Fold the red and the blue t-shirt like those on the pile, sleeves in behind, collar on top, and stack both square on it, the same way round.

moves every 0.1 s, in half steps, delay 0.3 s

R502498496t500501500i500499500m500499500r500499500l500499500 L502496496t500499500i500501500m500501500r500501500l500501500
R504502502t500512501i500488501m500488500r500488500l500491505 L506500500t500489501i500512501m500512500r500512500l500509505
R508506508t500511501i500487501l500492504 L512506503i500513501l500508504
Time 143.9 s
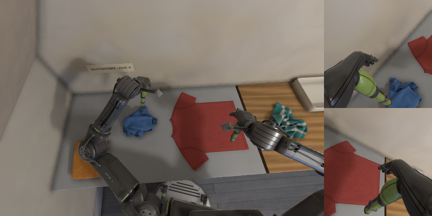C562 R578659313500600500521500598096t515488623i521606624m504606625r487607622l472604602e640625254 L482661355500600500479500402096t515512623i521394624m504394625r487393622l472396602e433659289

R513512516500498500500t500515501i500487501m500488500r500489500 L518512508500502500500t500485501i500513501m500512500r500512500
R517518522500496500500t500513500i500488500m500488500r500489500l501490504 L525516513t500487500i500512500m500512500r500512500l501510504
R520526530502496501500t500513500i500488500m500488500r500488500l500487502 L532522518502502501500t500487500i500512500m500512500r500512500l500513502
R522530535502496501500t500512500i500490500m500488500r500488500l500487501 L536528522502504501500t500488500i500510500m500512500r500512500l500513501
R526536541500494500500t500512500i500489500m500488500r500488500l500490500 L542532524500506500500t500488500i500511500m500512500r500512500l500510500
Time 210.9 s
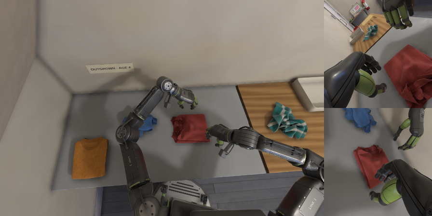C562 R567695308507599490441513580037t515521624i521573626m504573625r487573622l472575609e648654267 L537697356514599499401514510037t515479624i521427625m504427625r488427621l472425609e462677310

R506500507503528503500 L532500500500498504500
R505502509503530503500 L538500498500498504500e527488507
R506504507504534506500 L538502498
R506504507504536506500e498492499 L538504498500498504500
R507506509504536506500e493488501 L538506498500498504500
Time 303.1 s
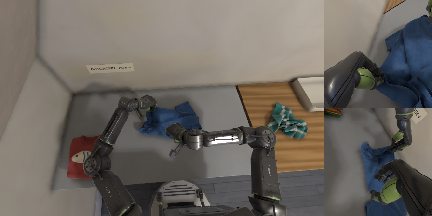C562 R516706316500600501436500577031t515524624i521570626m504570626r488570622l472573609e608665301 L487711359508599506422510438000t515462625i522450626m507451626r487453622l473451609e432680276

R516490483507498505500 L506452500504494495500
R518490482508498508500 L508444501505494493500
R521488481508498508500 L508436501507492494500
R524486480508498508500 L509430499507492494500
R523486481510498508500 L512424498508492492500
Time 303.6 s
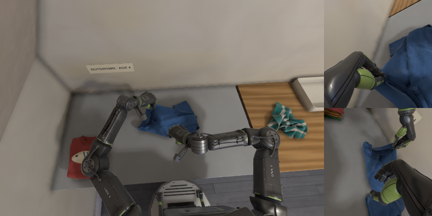C562 R519704313496600505435494576031t515524624i521570626m504570626r488570622l472573609e612665300 L488701360511599510425515435000t515462625i522450626m507451626r487453622l473451609e431676276

R522486483510498508500 L514422497508492492500e502470501
R520486484508498508500 L515422495508490492500e502468501
R518486488508498508500 L515422495509488493500e501470498
R517486490508498508500 L518422494510488491500e501472498
R517486490508498508500 L520424493510488491500e503472499
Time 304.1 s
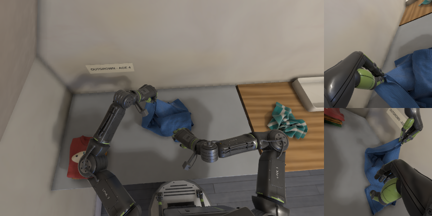C562 R524701309489598513435483574031t515524624i521570626m504570626r488570622l472573609e620666298 L490682360516597518432524431000t515462625i522450626m507452626r487453622l473451609e431670275

R515486491506496507500 L523424492509488493500
R515486491506498507500 L524426490509488493500
R514486493508498508500 L524424490509488493500
R514486493508498508500 L524424490509488493500
R513488495506498507500 L524424490509488493500
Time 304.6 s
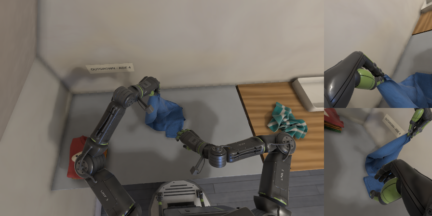C562 R528697307482596519435473571031t515524624i521570626m504570626r488570622l472573609e627667295 L495662359521594528442535426000t515462625i522450626m507452626r487453622l473451609e432662275

R513488495506498507500 L524424490509488493500
R512488496507500505500 L521424491509490493500e517460501
R512488496507500505500 L519424491510490496500
R510488496507500505500 L519426491510490496500
R510490496505500504500 L519428491509490495500
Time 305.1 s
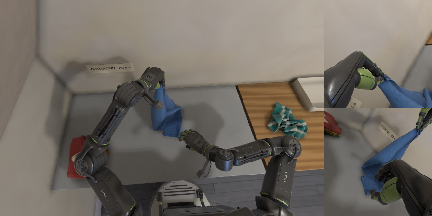C562 R531694306475594525436465568031t515524624i521570626m504570626r488570622l472573609e633668292 L501642358523589538453545424000t515462625i522450626m507452626r487453622l473451609e435654276

R510492498505500504500 L518436492506492496500
R509492499505500504500 L516444494508492497500
R507494499503500503500 L514452493508494497500
R503494497501500503500 L509460493505496498500
R503494497501500503500 L507468494503496499500
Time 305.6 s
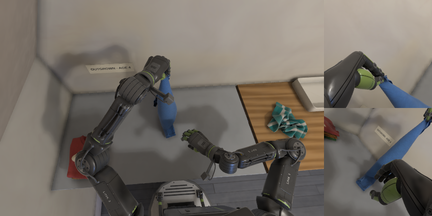C562 R533692305472591530438459566031t515524624i521570626m504570626r488570622l472573609e637669290 L506623357523585547462552424000t515462625i522450626m507452626r487453622l473451609e441643276

L504476495503496499500
R503498499502500501500 L503486497
R501498498
hold
hold
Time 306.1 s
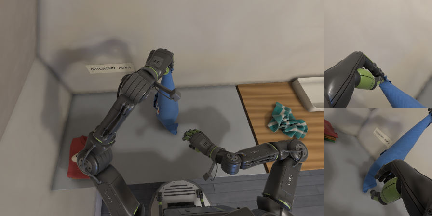C562 R534691305470590531438456566031t515524624i521570626m504570626r488570622l472573609e639670289 L508615356523583551466556425000t515462625i522450626m507452626r487453622l473451609e445638276

hold
hold
R499498497
hold
R499498497
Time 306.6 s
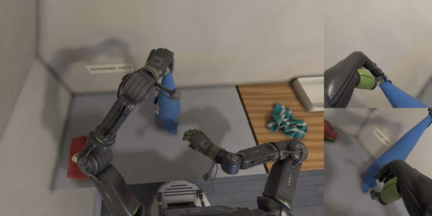C562 R534691305470590532438456565031t515524624i521570626m504570626r488570622l472573609e639670289 L508615356523583551466556425000t515462625i522450626m507452626r487453622l473451609e445638276

hold
hold
hold
hold
hold
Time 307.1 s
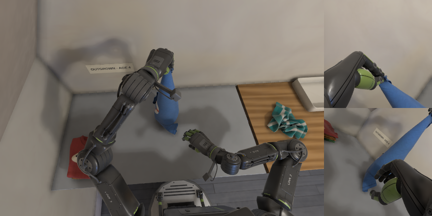C562 R534691305470590532438456565031t515524624i521570626m504570626r488570622l472573609e638670289 L508615356523583551466556425000t515462625i522450626m507452626r487453622l473451609e445638276

hold
hold
hold
hold
hold
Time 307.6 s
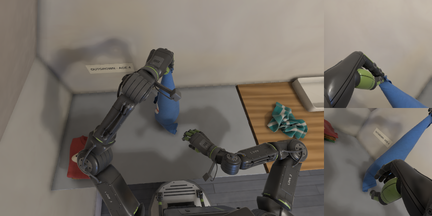C562 R534691305470590532438456565031t515524624i521570626m504570626r488570622l472573609e638670289 L508615356523583551466556425000t515462625i522450626m507452626r487453622l473451609e445638276

hold
hold
hold
hold
hold
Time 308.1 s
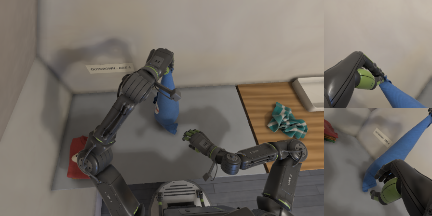C562 R534691305470590532438456565031t515524624i521570626m504570626r488570622l472573609e638670289 L508615356523583551466556425000t515462625i522450626m507452626r487453622l473451609e445638276

hold
hold
hold
hold
hold
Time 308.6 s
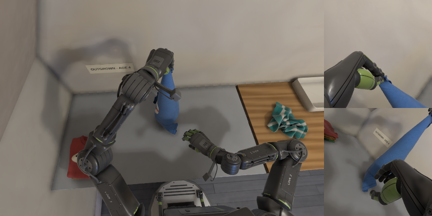C562 R534691305470590532438456565031t515524624i521570626m504570626r488570622l472573609e638670289 L508615356523583551466556425000t515462625i522450626m507452626r487453622l473451609e445638276

hold
hold
hold
hold
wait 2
R509496504501498503500t500495500i500506499m500506499r500506500l500505500e516496487 L500494494500504500500
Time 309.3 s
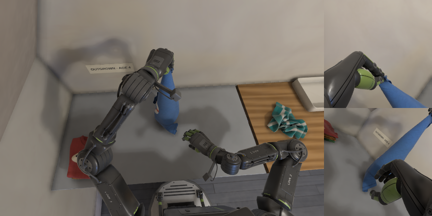C562 R534691305470590532438456565031t515524624i521570626m504570626r488570622l472573609e638670289 L508615356523583551466556425000t515462625i522450626m507452626r487453622l473451609e445638276

R518494510501496503500t500490500i500511499m500511499r500510500l501508500 L501492492500508500500
R527494518503494503500i500510500m500510500 L499488491500510500500
R536492524505492504500l500505500 L500486489500514500500
R546490530504490506500r500502500l499503500 L502482486497518501500
R551488534506488507500 L501480483497520501500
R553488539505486509500 L500478480499522502500
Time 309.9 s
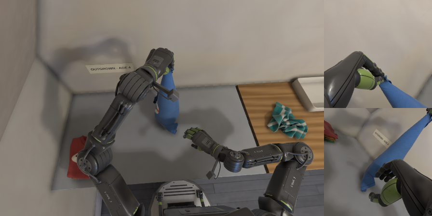C562 R537690308467589532437454563048t515516624i521579625m504579625r488579622l473580609e644670285 L508614355525583550462556426000t515462625i522450626m507452626r487453622l473451609e445638276

R551486543505484509500 L500480480499524502500
R549486544507486509500 L499480482498526499500
R542486544508486508500 L499482482498526499500e512490503
R534486544508486508500 L498484480499526502500
R525484543507486509500 L498484478499526502500
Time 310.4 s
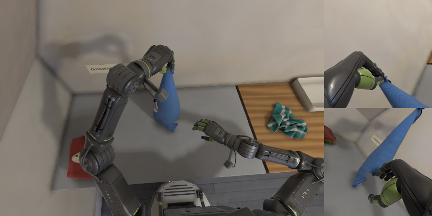C562 R550688318458585531433448553052t515514624i521580625m504580626r488581622l472582609e659672269 L509609351533584543448554434000t515462625i522450626m507452626r487453622l473451609e447638277

R522486542505486509500 L498488480499526502500
R519486543504484506500 L500488480499526502500
R517486542504484506500 L500488478499526502500
R515484541505484509500 L500490478499526502500
R514484540505486509500 L498490478499526502500
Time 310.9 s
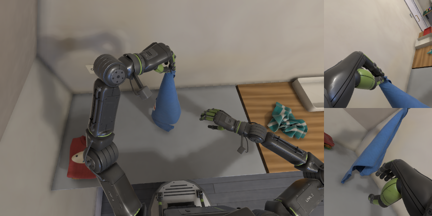C562 R559684329449580531432440542052t515514624i521580625m504580626r488581622l472582609e662673264 L509606347541585534435553446000t515461625i522450626m507451626r487453622l473451609e451636278

R510484539503486508500e477522529 L498490478499526502500
R506486537503486508500e474518532 L500492478499524502500
R505486535504486506500e475516529 L500494480499522502500
R503490529504488506500e476512527 L498494484499520502500
R501490524503492503500e477508525 L500496485499516502500
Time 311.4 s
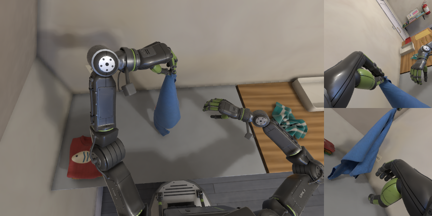C562 R563680341438575525431434529052t515514624i521580625m504580626r488581622l472582609e658680270 L509603341547586521422551465000t515461625i522450625m507451626r487453622l473451609e457632279

R499492517501494503500e482508518 L501498487500512500500
R498492510501496503500 L498498490500508500500
R498496506
hold
hold
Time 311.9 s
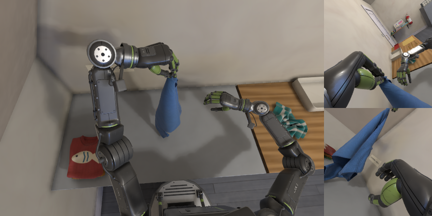C562 R564678349432571520432430521052t515514624i521580625m504580626r488581622l472582609e651683277 L510602337549586513416550478000t515461625i522450625m507451626r487453622l473451609e464627278

hold
hold
hold
L496500494
hold
